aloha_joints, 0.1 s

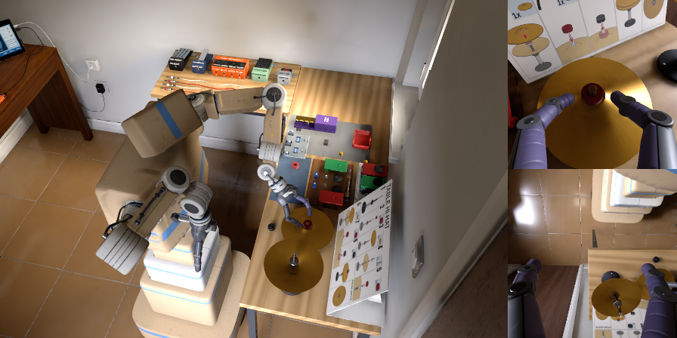R joints 158 37 -102 125 -84 59 86, 247 -244 333, 0 0 -100, 0 100 0, 126, tips 0 -74 146, 0 74 147. L joints 102 23 -125 115 -26 -47 -133, 494 93 76, 69 -33 -65, -43 -90 -1, 46, tips 0 32 146, 0 -31 147. Torso joints 435. Base. Camera 572 -845 1467, -18 62 -76, 97 25 -2
[1.779, 0.402, -2.189, 2.002, -0.461, -0.813, -2.316, 0.37, 0.000, 0.032, 0.146, 0.000, -0.031, 0.147, 2.764, 0.649, -1.784, 2.189, -1.461, 1.026, 1.500, 1.00, 0.000, -0.074, 0.146, 0.000, 0.074, 0.147, 0.435, 0.000, 0.000, 0.000]

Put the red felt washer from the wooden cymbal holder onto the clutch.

[1.733, 0.385, -2.206, 1.933, -0.378, -0.803, -2.387, 0.37, 0.000, 0.032, 0.146, 0.000, -0.031, 0.147, 2.764, 0.649, -1.783, 2.190, -1.461, 1.026, 1.501, 1.00, 0.000, -0.074, 0.146, 0.000, 0.074, 0.147, 0.435, 0.000, 0.000, 0.000]
